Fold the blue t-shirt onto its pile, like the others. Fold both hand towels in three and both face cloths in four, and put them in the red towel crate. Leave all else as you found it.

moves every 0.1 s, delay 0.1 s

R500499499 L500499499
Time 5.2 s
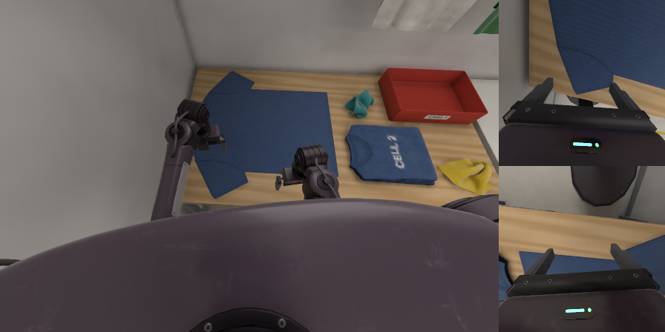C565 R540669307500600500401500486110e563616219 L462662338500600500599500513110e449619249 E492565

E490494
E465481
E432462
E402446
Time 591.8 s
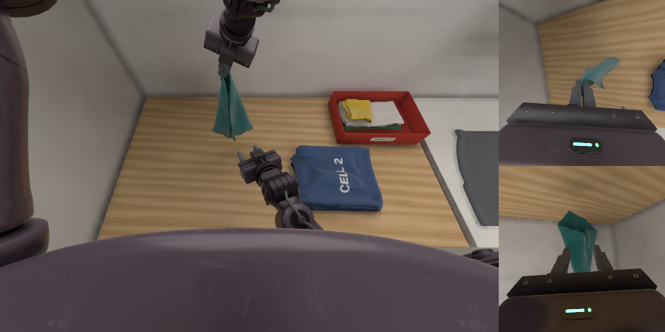C562 R498633334465550579409500460045e575619223 L482590369469591527592536483003e451508301 E500562

hold
hold
hold
hold
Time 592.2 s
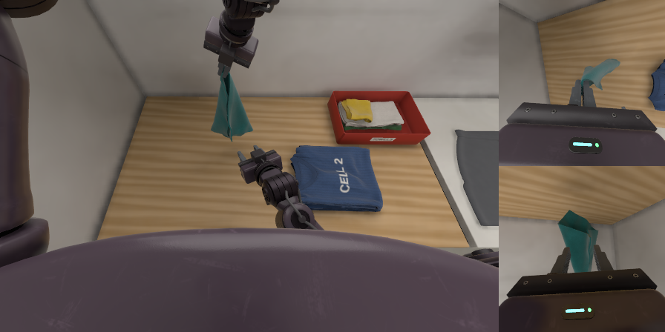C562 R499634334465550579409500460045e575619223 L482590369469591527592536483003e451508301 E500562

hold
L499499498
hold
hold
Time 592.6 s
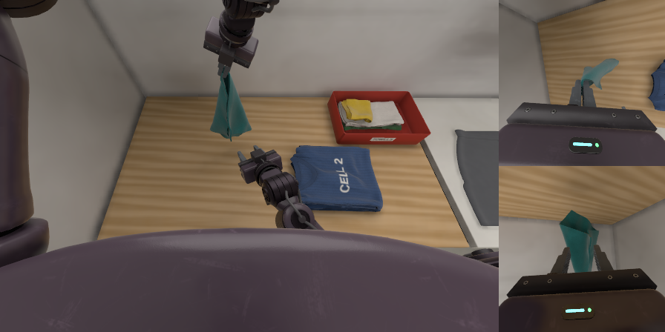C562 R499634334465550579409500460045e575619223 L482590369469591527592536483003e451508301 E500562

hold
hold
hold
hold
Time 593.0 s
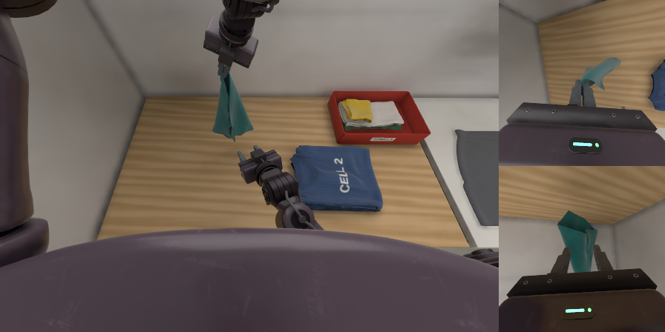C562 R499634334465550579409500460045e575619223 L482590369469591527592536483003e451508301 E500562

hold
hold
hold
hold
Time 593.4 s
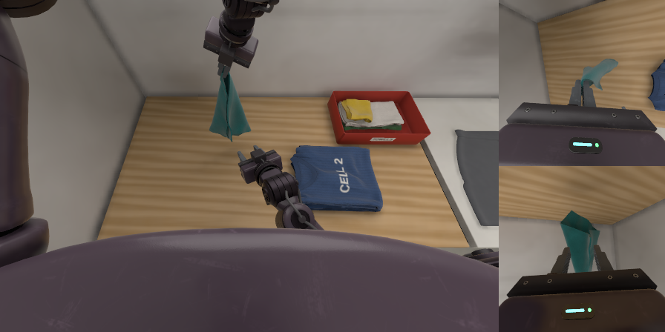C562 R499634334465550579409500460045e575619223 L482590369469591527592536483003e451508301 E500562

hold
hold
hold
hold
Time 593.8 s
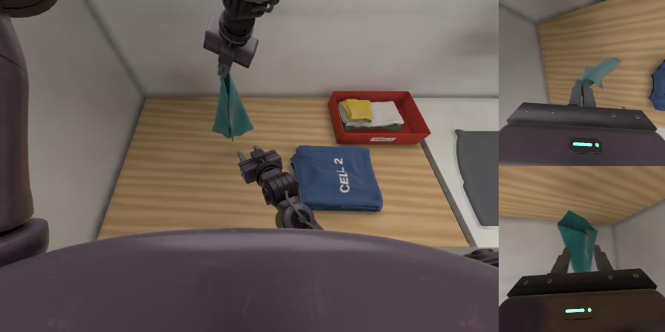C562 R499634334465550579409500460045e575619223 L482590369469591527592536483003e451508301 E500562

hold
hold
hold
hold
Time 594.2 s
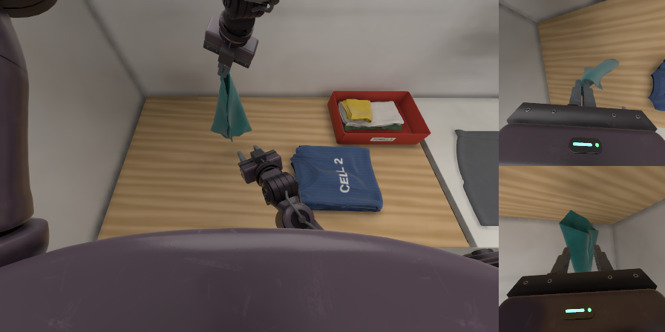C562 R499634334465550579409500460045e575619223 L482590369469591527592536483003e451508301 E500562

hold
hold
hold
hold
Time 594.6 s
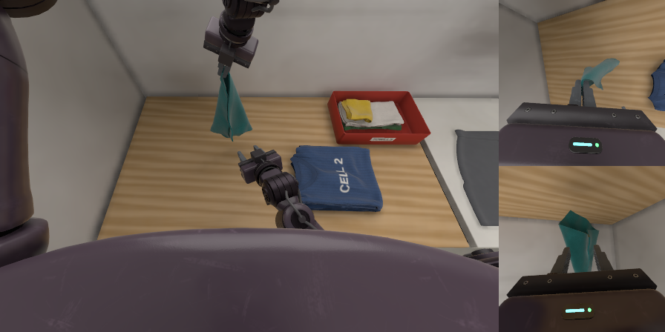C562 R499634334465550579409500460045e575619223 L482590369469591527592536483003e451508301 E500562

hold
hold
hold
hold
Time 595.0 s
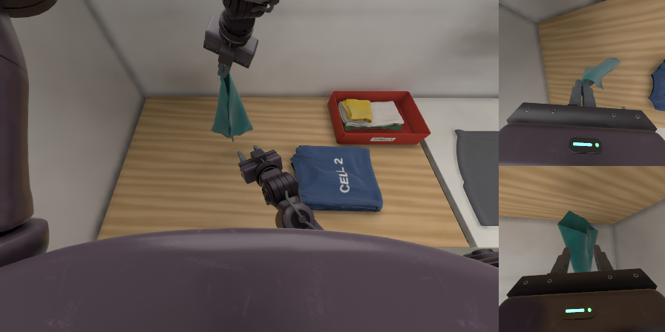C562 R499634334465550579409500460045e575619223 L482590369469591527592536483003e451508301 E500562

hold
hold
hold
hold
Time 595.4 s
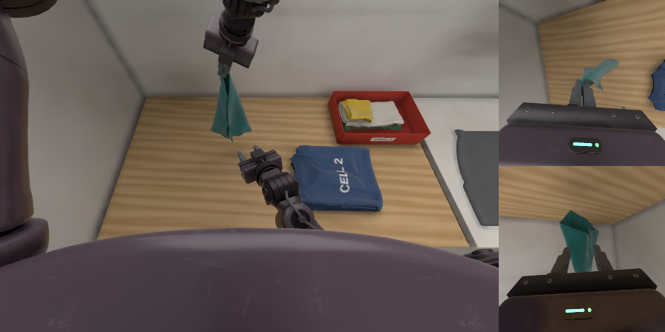C562 R499634334465550579409500460045e575619223 L482590369469591527592536483003e451508301 E500562

hold
hold
hold
hold
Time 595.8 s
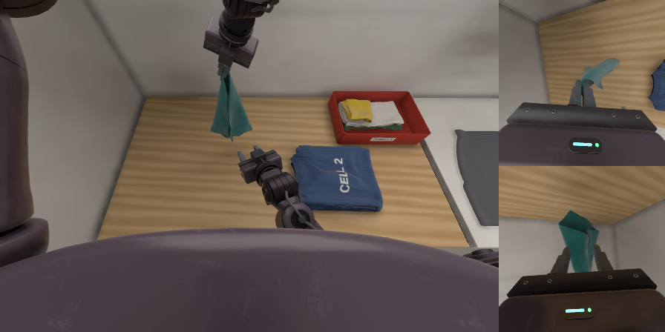C562 R499634334465550579409500460045e575619223 L482590369469591527592536483003e451508301 E500562

hold
hold
hold
hold
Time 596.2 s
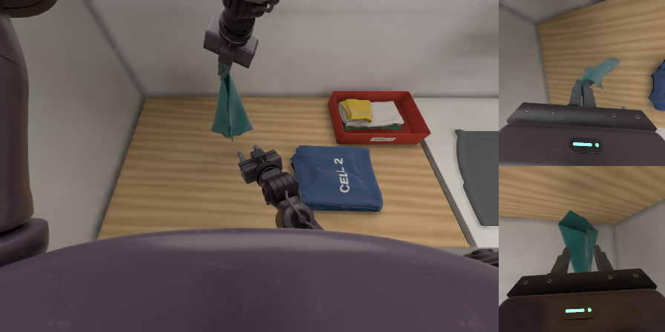C562 R499634334465550579409500460045e575619223 L482590369469591527592536483003e451508301 E500562

hold
hold
hold
hold
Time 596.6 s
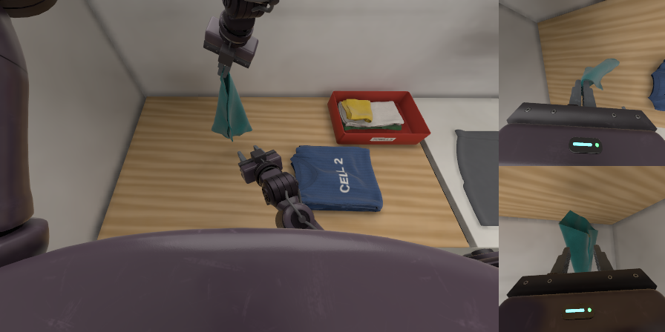C562 R499634334465550579409500460045e575619223 L482590369469591527592536483003e451508301 E500562

hold
hold
hold
hold
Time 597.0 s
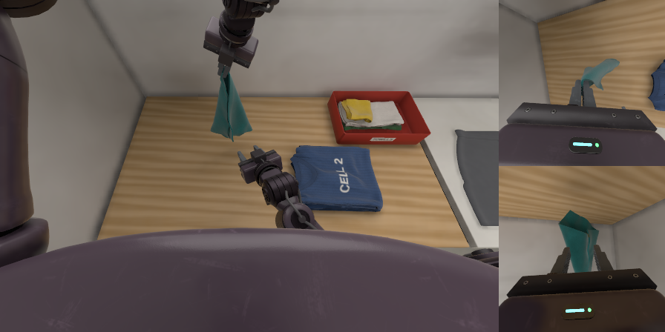C562 R499634334465550579409500460045e575619223 L482590369469591527592536483003e451508301 E500562

hold
hold
hold
hold
R495501503503501501495
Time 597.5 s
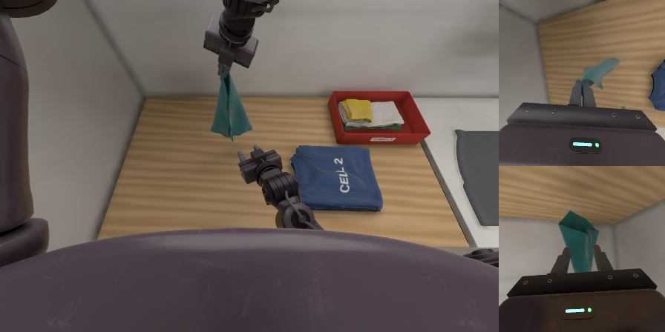C562 R499634334465550579409500460045e575619223 L482590369469591527592536483003e451508301 E500562

R491504508506502503500
R490506510508502503500
R489506511509502503500
R488507512509502504500
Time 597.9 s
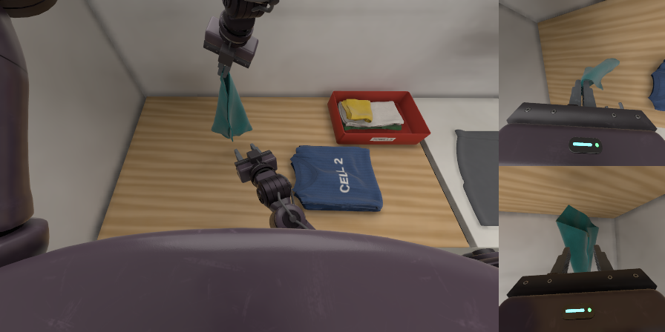C562 R495636338466541584408501462040e572619224 L482590369469591527592536483003e451508301 E500562

R488507512509502504500
R488507511509502503500
R488506511509502503500
R489506510508501503500
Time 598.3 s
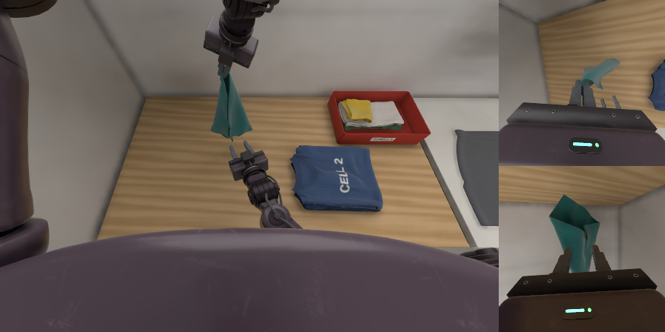C562 R490639344467527590406501465040e567621226 L482590369469591527592536483003e451508301 E500562

R492505508506501503500
R496503504504501502500
hold
R500499499
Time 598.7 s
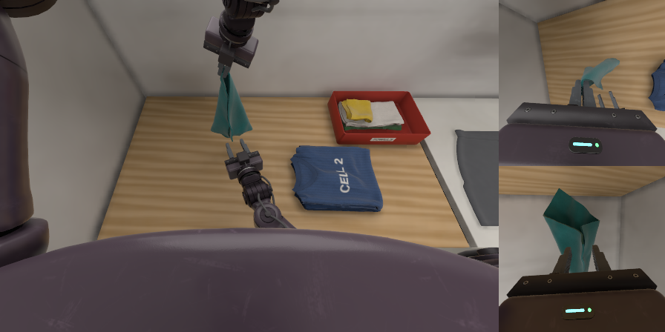C562 R487641347467519593406500467040e564622229 L482590369469591527592536483003e451508301 E500562

hold
hold
R499499502
R497500506
R497500508
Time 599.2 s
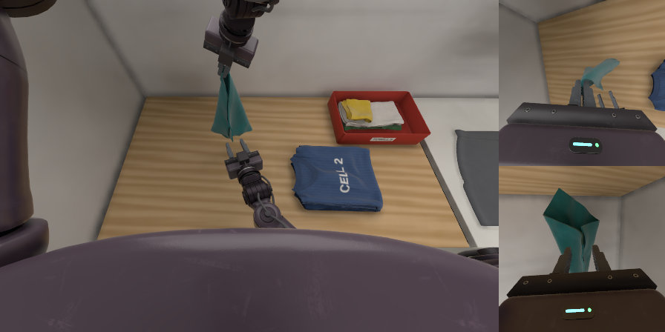C562 R487641348467519593406500467040e563622230 L482590369469591527592536483003e451508301 E500562

R497500508
R497500508501500500500
R496499508
R496499508
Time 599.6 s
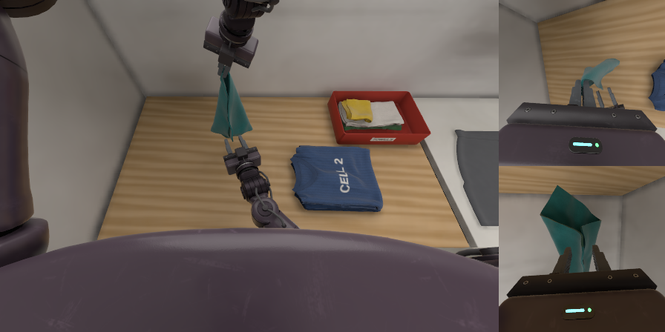C562 R486642352467518593406500467040e561622233 L482590369469591527592536483003e451508301 E500562

R497500507
R497500507
R497499506
hold
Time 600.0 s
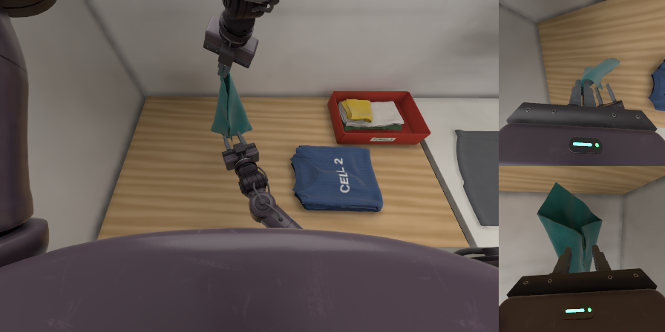C562 R484642356467518593406500467040e559622236 L482590369469591527592536483003e451508301 E500562

R500499500501500500500
hold
hold
hold
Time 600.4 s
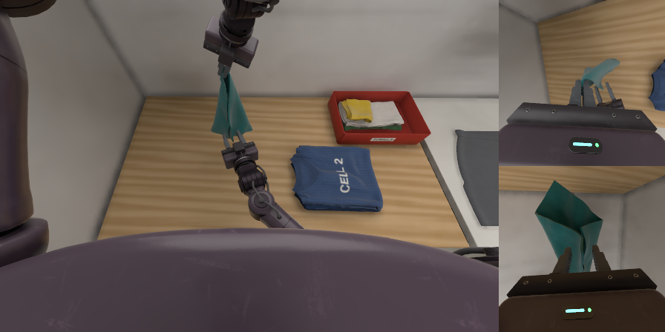C562 R484642357467517593406500467040e558622237 L482590369469591527592536483003e451508301 E500562

R500499499500500500495
hold
hold
R500499499500500500495
hold
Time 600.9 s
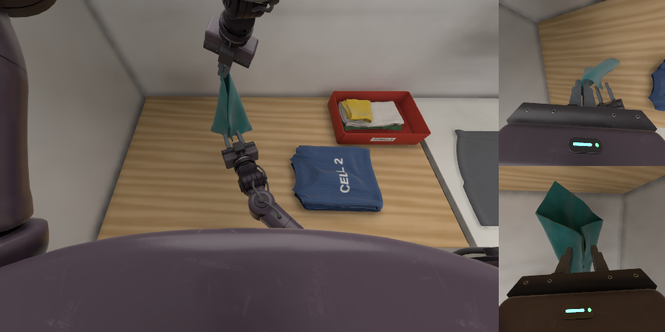C562 R484642357467517593406500467035e558622237 L482590369469591527592536483003e451508301 E500562

R500499498500500500495
hold
R500500499500500500495
hold
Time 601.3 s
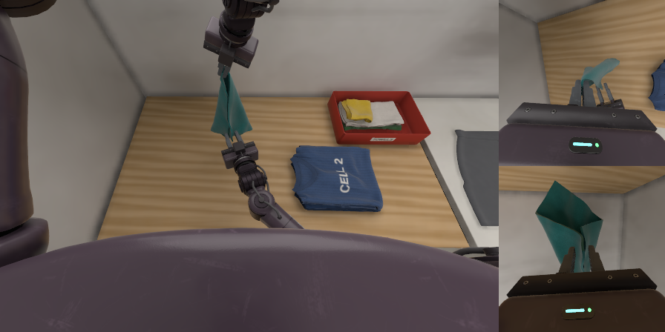C562 R484642357467518593406500467025e558622237 L482590369469591527592536483003e451508301 E500562

R500499499500500500495
hold
R500499499500500500495
hold
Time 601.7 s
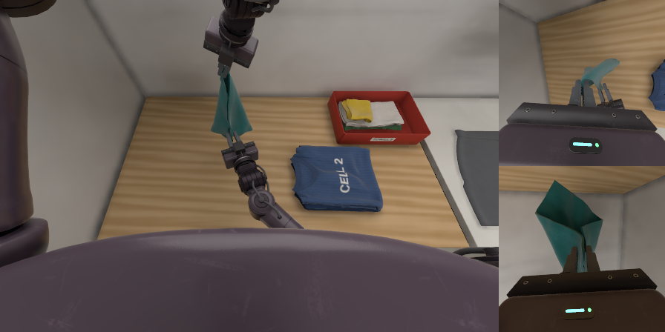C562 R484642357467518593406500467015e558622237 L482590369469591527592536483003e451508301 E500562

R500499499500500500497
hold
R500499498501500500497
hold
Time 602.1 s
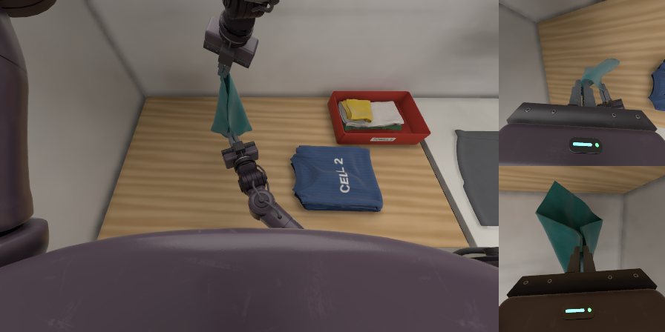C562 R484642357467518593406500467005e558622237 L482590369469591527592536483003e451508301 E500562

R500500499500500500500
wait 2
R500499499500500500505
hold
R500499498500500500490
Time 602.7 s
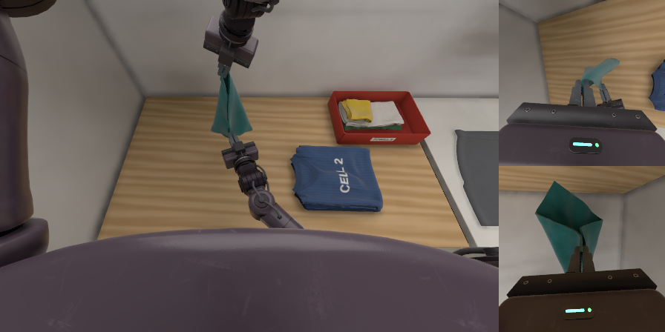C562 R484642357467517593406500467003e558622237 L482590369469591527592536483003e451508301 E500562

hold
hold
hold
hold
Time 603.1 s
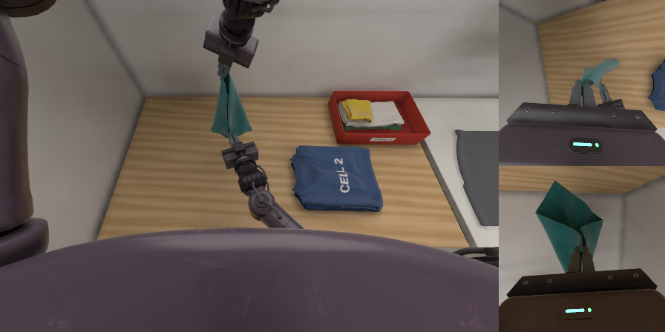C562 R484642357467518593406500467003e558622237 L482590369469591527592536483003e451508301 E500562

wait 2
R503497499498497497500 L498500498501504500500e497496498
R507495499497494494500 L496500497501508500500e491493497
R509495498496493493500 L495501496501509501500e488494497
R510495498495493492500 L494502496502510501500
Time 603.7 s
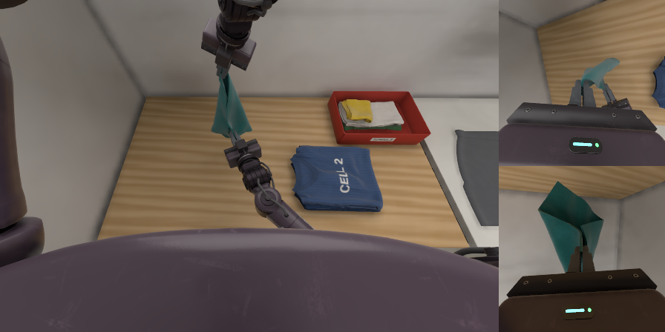C562 R486641357463523590408505461003e562622237 L481590369471591530590536476003e449506300 E500562

R510494499495493492500 L494502497502511501500
R510494499495492491500 L493502497501511500500
R510493499495491491500 L493503497501512500500
R510492499494491491500 L493503496501513501500
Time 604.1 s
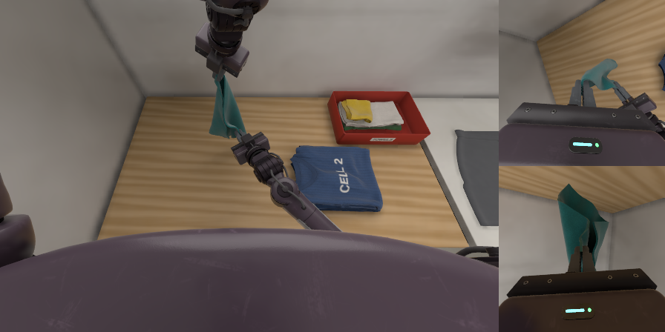C562 R491638357457535583414513450003e571621240 L478592368476590536585538462003e442504299 E500562

R511492499494491490500 L493504495502513501500
R511492499494491490500 L493504495502513501500
R511492498494491490500 L492504496502513501500
R511491498494490490500 L492505496501513501500
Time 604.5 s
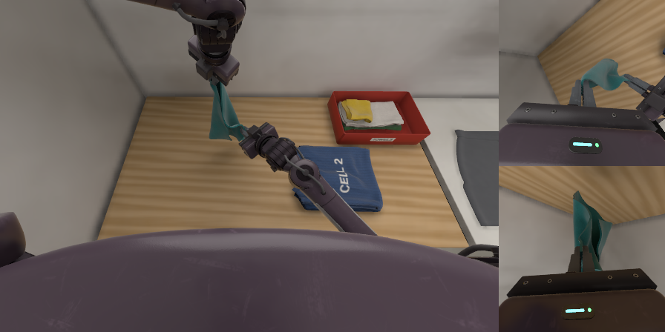C562 R496635357453549573424519438003e578619246 L475594367482589543575540447003e433503297 E500562

R510490499493490490500 L492506495501513501500
R511491499493490489500 L492506495502514501500
R511491499494490489500 L492506495502514501500
R511490499496491489500 L492506495502514501500e476509497
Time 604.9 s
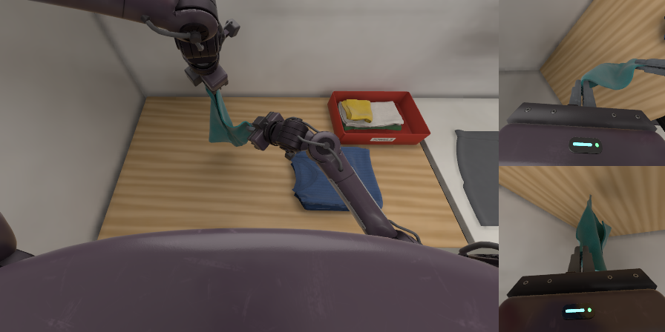C562 R501631356452563561438524426003e580616254 L472597365490587548562543434003e424503295 E500562

R510490499499492487500 L492506495503514500500e470515498
R510490499501493486500 L492508494503515500500e468519497
R509489499502493487500 L492508494503515500500e469520496
R509489499502493487500 L493509494503514500500e470522495
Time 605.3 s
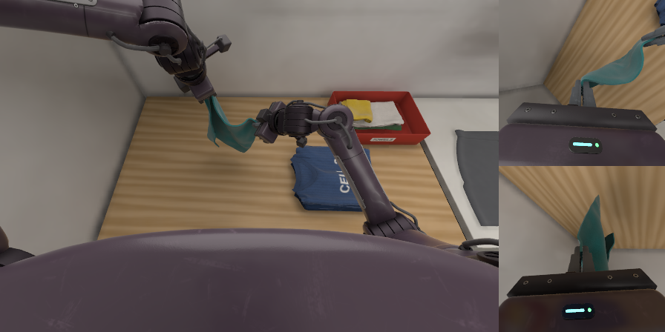C562 R506627356459572555452534419003e579614264 L468600364501585552546546424003e412508292 E500562

R510489499502493486500e499488525 L493509494503514500500e471523493
R510489500503493487500e504484527 L493510494503514500500e472524492
R510488500502493487500e508480527 L493510494503514500500e474524490
R509488500502494488500e510476528 L494510494503514500500e477521489
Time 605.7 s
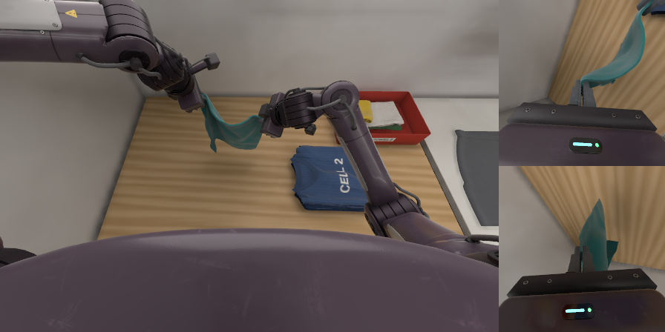C562 R510622357468577554469546417003e579609273 L465605362513583555529550418003e398517289 E500562

R508488500502494488500e519467530 L494510494503513500500e481520488
R508489499502494488500e526457532 L494510494503512500500e482521488
R509489499502494489500e525453528 L495509494503512500500e484518489
R509490499502494490500e519456523 L495510494503512500500e487514490
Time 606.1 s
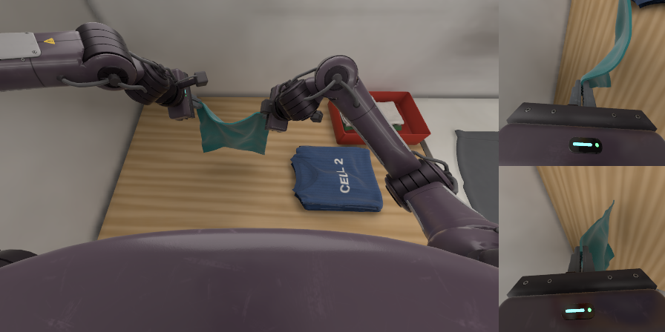C562 R514617357478581555486553416003e588594286 L462609360523580555513553416003e388527283 E500562

R508490499502495491500e512460519 L495509494502511500500e489515490
R507491499501496492500e507465516 L496508495502509500500e490517492
R504494499500497495500e503479509 L498504497501505500500e495511496
R502498499500499498500 L499501498e499503500
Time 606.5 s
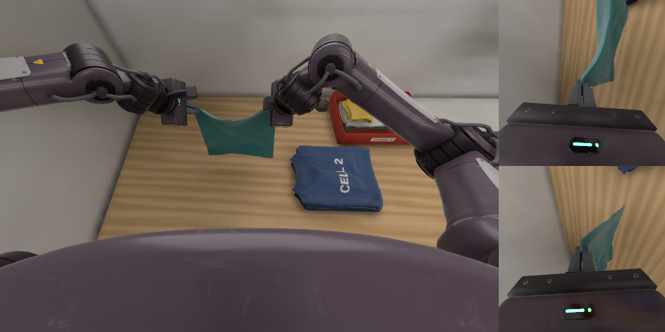C562 R517614358485582555499556417003e594576295 L460614358531579553500556417003e382533278 E500562

hold
hold
hold
L501499498
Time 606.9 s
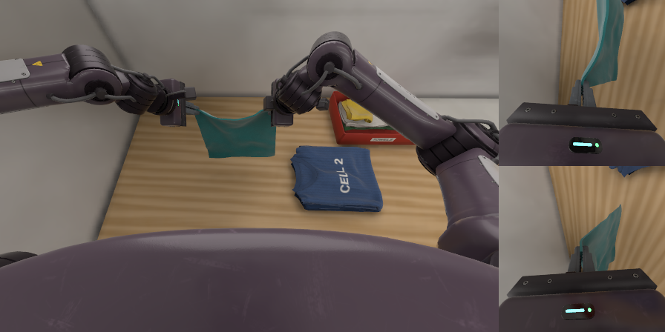C562 R517614358485582555499556417003e594575295 L460614358532579553500556417003e382534277 E500562

L502499498
R501499498
L502499498
hold
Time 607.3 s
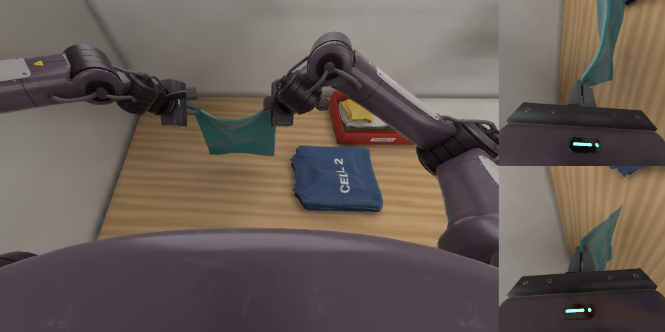C562 R517614357485582555499556417003e595575295 L460614358532579553500556417003e382534277 E500562

hold
hold
hold
hold
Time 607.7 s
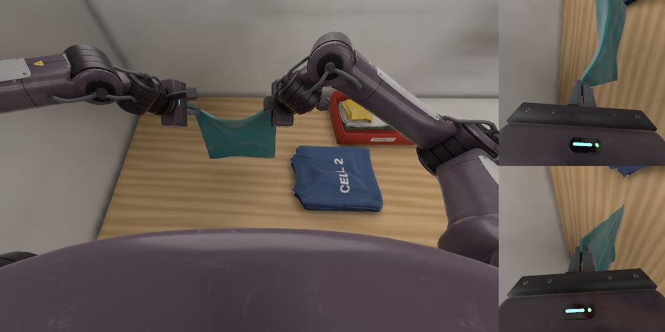C562 R517614357485582555499556417003e595575295 L461614358532579553500556417003e382534277 E500562

hold
hold
hold
hold
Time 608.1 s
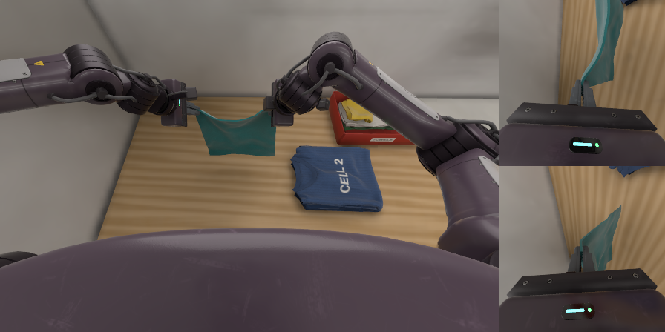C562 R517614357485582555499556417003e595575295 L461614358532579553500556417003e382534277 E500562

hold
hold
hold
hold
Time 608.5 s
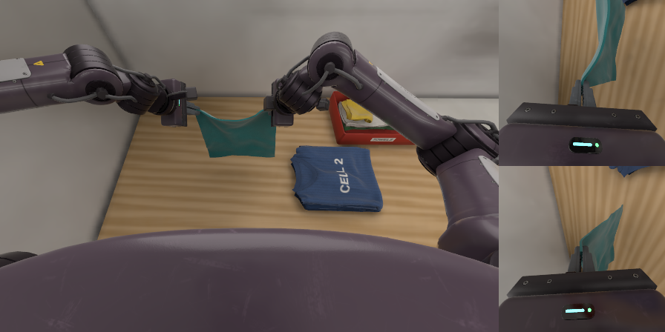C562 R517614357485582555499556417003e595575295 L461614358532579553500556417003e382534277 E500562

hold
hold
hold
hold
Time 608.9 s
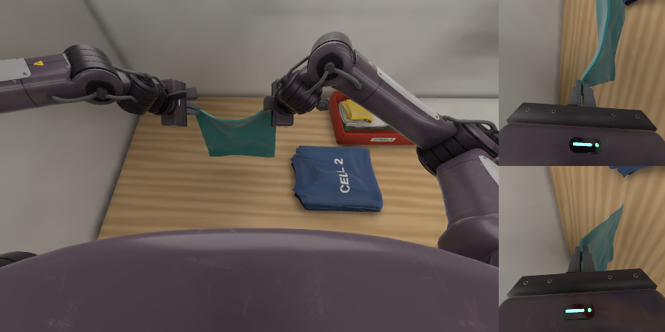C562 R517614357485582555499556417003e595575295 L461614358532579553500556417003e382534277 E500562

hold
hold
hold
hold
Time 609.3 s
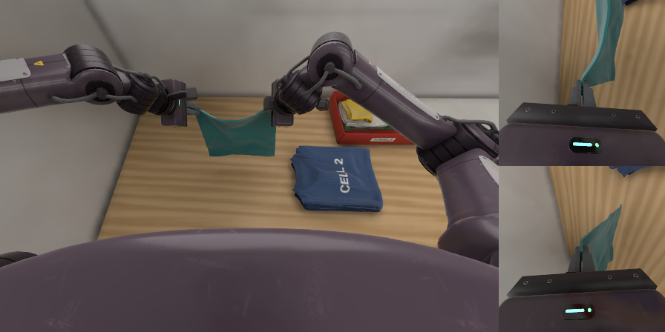C562 R517614357485582555499556417003e595575295 L461614358532579553500556417003e382534277 E500562

hold
hold
hold
L501500499
R500503498e500503501 L501504499e502504503
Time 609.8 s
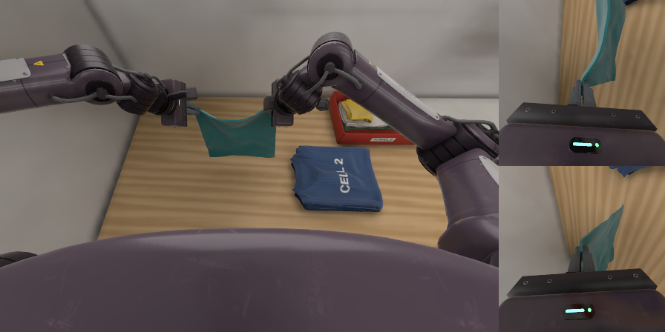C562 R517614357485582555499556417003e595575295 L461614358532579553500556417003e382534277 E500562

R500510498e500511501 L500511498e501512502
R501518499e500519500 L500518499e501518502
R501524499e500523499 L501523499e502522503
R501526499e500524498 L501525499e502523504
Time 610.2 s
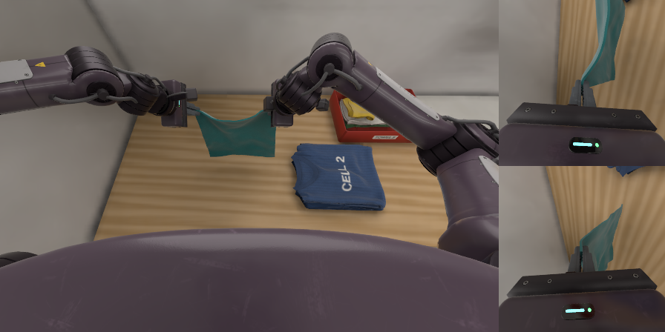C562 R517614358485582555499556417003e595574295 L460615358532579553500556417003e382533278 E500562

R501520499e500521499 L501520499e501520502
R501516498e500518501 L501516499e501518502
R500514498e499518502 L500514498e501518501
R500509498e498514503 L501509498e501514501
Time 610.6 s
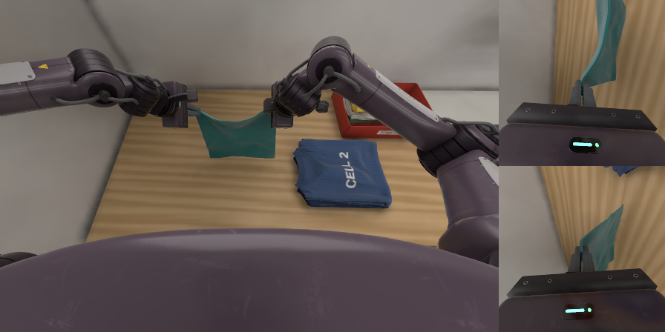C562 R517615357485582555499556417003e595574294 L461615358532579553500556417003e382534278 E500562

Le502504502
R501499499
hold
L500500498
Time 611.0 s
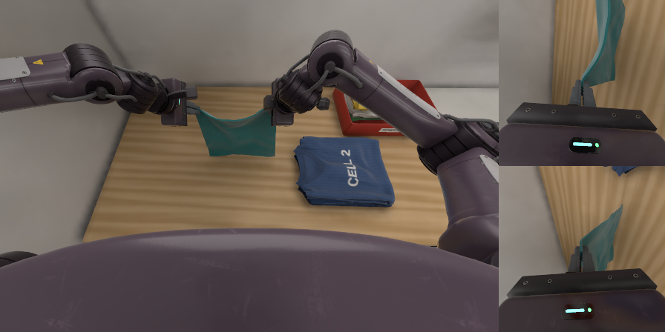C562 R517613358485582555499556417003e595574295 L461613358532579553500556417003e382534278 E500562

hold
hold
hold
hold
hold
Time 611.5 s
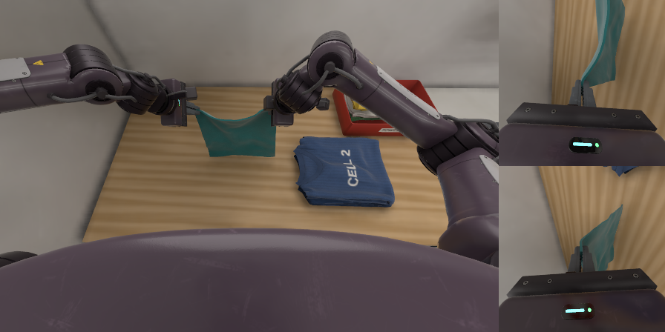C562 R517613358485582555499556417003e595574295 L461614358532579553500556417003e382534277 E500562

hold
hold
R501500497 L501501497
R501502495e502495500 L500503495
R501506491e506492499 L500506492
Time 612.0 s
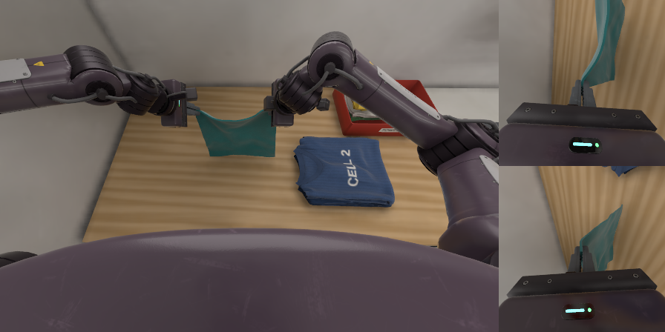C562 R517614357485582555499556417003e595574295 L461614357532579553500556417003e382534277 E500562

R502509488499499500500e508491498 L500508489500501501500
R502512484e509492497 L499511485499501501500
R503514482498500500500e509493497 L499514481
R503516480498500500500e508494496 L499517480498500500500e495512495
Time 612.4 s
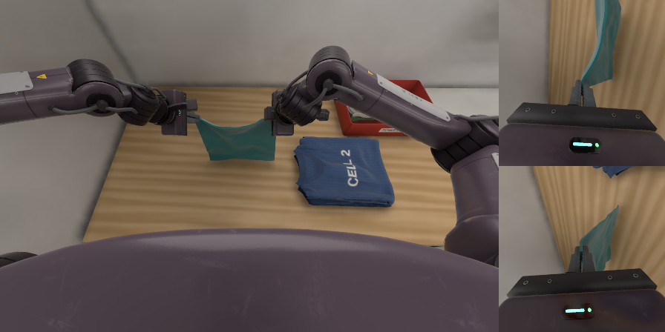C562 R518619352485583554500555416003e598571294 L460619352531580552499555416003e381535276 E500562

R502517479498499500500e508494496 L499517479e495516495
R502517478498499500500e507496496 L499517479498500500500
R501517478498500500500e504500497 L500517478
R501517478498500500500 L500517478498500500500
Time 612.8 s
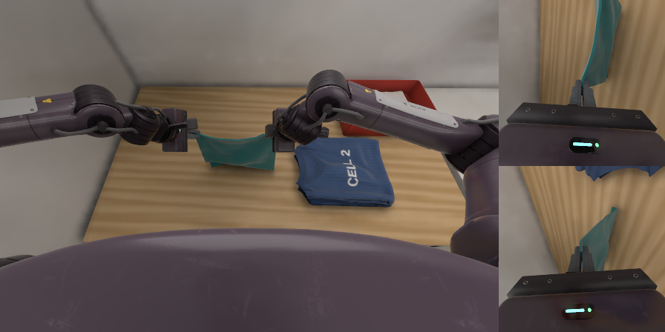C562 R519627343485584552500552415003e602569292 L459627344531581550499553415003e378541273 E500562

R501517478498500500500 L501516478e496512496
R501517478498500500500 L501516479498501501500e497513495
R501517478498500500500 L500517478498501501500
R500516478497500500500 L500517478498500500500
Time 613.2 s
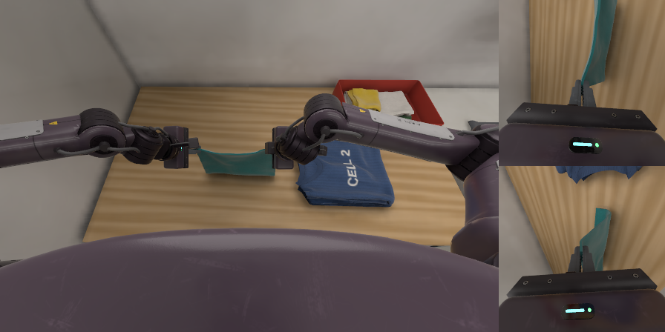C562 R519635334485586549499550413003e603571290 L459634335531582547498550413003e376546270 E500562

R500516478 L500516478498500500500
R500516478498499500500 L500516478498500500500
R501516478498499500500 L501516478498500500500e499511494
R501516477498500500500 L501516477498500500500
